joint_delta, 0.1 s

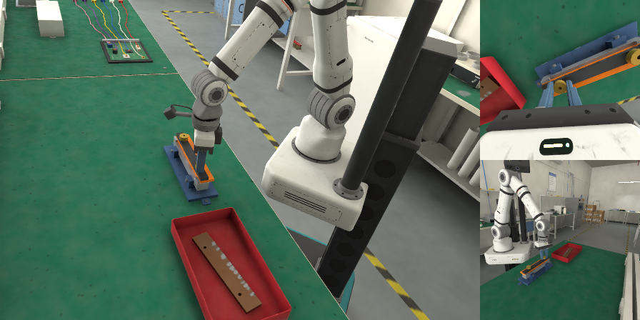R joints -55 18 124 0 38 -156, 302 344 79, 0 1 -100, 51 -86 -1, 24. Torso joints 411. Base. Camera -50 1059 689, 26 -77 -59, -89 -42 15

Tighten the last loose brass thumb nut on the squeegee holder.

R500500499499502795476 B500500500
